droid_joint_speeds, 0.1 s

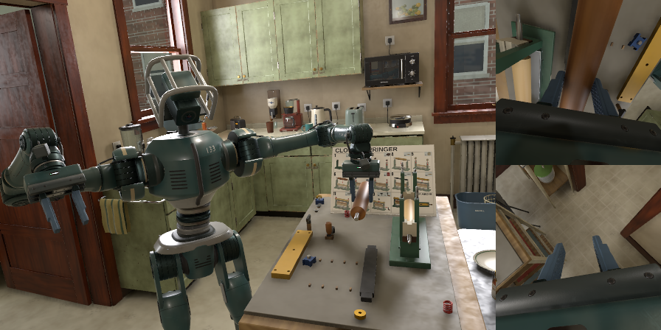R joints 108 72 -77 95 -88 79 10, 532 -385 388, 62 17 -76, 26 -97 0, 45. L joints 111 78 -102 96 -85 98 -26, 420 451 224, 0 0 -100, -71 -71 0, 43. Torso joints 484. Base. Camera 1396 -335 655, -90 37 -23, 40 91 -10

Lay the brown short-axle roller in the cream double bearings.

[0.00, 0.00, 0.00, 0.00, 0.00, 0.00, 0.00, 0.59, 0.19, -0.03, 0.23, -0.90, -0.18, 0.48, -0.88, 0.68, 0.000, 0.000, 0.000, 0.00]
